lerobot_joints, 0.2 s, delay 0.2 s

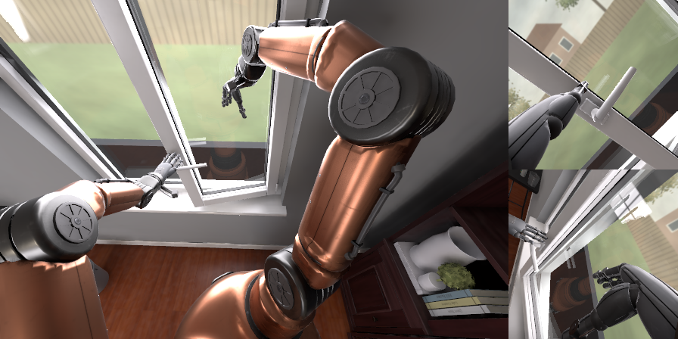R joints 13 2 -3 91 -8 46 -19, 467 -366 1538, 0 0 -100, 100 0 0, 81, tips 13 -10 103, 18 89 104, 3 90 105, -11 90 102. L joints -29 60 -15 89 -45 -27 25, 605 -135 1275, 30 -31 -90, -64 63 -44, 24, tips 46 -87 62, 22 -119 84, 4 -128 86, -15 -122 82. Torso joints 450. Camera 38 -54 1837, 48 -45 -75, -68 -73 0
{"right_j1.pos": 13.3, "right_j2.pos": 1.6, "right_j3.pos": -2.6, "right_j4.pos": 91.4, "right_j5.pos": -7.8, "right_j6.pos": 46.2, "right_j7.pos": -19.3, "right_grip.pos": 100, "right_thumb_x.pos": 12.5, "right_thumb_y.pos": -10.3, "right_thumb_z.pos": 103.3, "right_index_x.pos": 17.8, "right_index_y.pos": 89.0, "right_index_z.pos": 104.3, "right_middle_x.pos": 3.3, "right_middle_y.pos": 89.6, "right_middle_z.pos": 105.3, "right_ring_x.pos": -10.6, "right_ring_y.pos": 89.9, "right_ring_z.pos": 102.2, "left_j1.pos": -28.5, "left_j2.pos": 60.0, "left_j3.pos": -15.3, "left_j4.pos": 89.3, "left_j5.pos": -45.2, "left_j6.pos": -27.5, "left_j7.pos": 25.0, "left_grip.pos": 30, "left_thumb_x.pos": 46.5, "left_thumb_y.pos": -86.9, "left_thumb_z.pos": 62.4, "left_index_x.pos": 22.3, "left_index_y.pos": -118.9, "left_index_z.pos": 83.7, "left_middle_x.pos": 3.9, "left_middle_y.pos": -128.3, "left_middle_z.pos": 86.1, "left_ring_x.pos": -15.3, "left_ring_y.pos": -122.2, "left_ring_z.pos": 81.7, "t1.pos": 450.4}

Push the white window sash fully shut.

{"right_j1.pos": 13.3, "right_j2.pos": 1.6, "right_j3.pos": -2.6, "right_j4.pos": 91.4, "right_j5.pos": -7.7, "right_j6.pos": 46.2, "right_j7.pos": -19.4, "right_grip.pos": 100, "right_thumb_x.pos": 12.5, "right_thumb_y.pos": -10.3, "right_thumb_z.pos": 103.3, "right_index_x.pos": 17.8, "right_index_y.pos": 89.0, "right_index_z.pos": 104.3, "right_middle_x.pos": 3.3, "right_middle_y.pos": 89.6, "right_middle_z.pos": 105.3, "right_ring_x.pos": -10.6, "right_ring_y.pos": 89.9, "right_ring_z.pos": 102.2, "left_j1.pos": -24.1, "left_j2.pos": 74.0, "left_j3.pos": -10.4, "left_j4.pos": 64.8, "left_j5.pos": -49.9, "left_j6.pos": -25.4, "left_j7.pos": 29.9, "left_grip.pos": 29, "left_thumb_x.pos": 45.8, "left_thumb_y.pos": -87.7, "left_thumb_z.pos": 63.0, "left_index_x.pos": 22.3, "left_index_y.pos": -118.9, "left_index_z.pos": 82.6, "left_middle_x.pos": 3.2, "left_middle_y.pos": -128.4, "left_middle_z.pos": 85.8, "left_ring_x.pos": -15.4, "left_ring_y.pos": -122.1, "left_ring_z.pos": 81.9, "t1.pos": 450.4}
